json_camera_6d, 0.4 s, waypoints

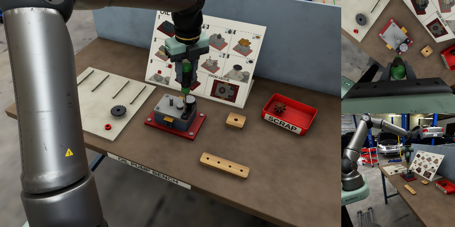R 45 -110 815, 1 71 70, 91 -29 28, 33. Camera 741, -1 -71 -70
{"arm": {"position": [0.045, -0.110, 0.815], "rotation": [-0.404, -0.639, 0.655, 0.915, -0.292, 0.279], "gripper": 0.033}}

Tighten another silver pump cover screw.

{"arm": {"position": [0.044, -0.113, 0.812], "rotation": [-0.906, -0.287, 0.311, 0.423, -0.642, 0.640], "gripper": 0.001}}
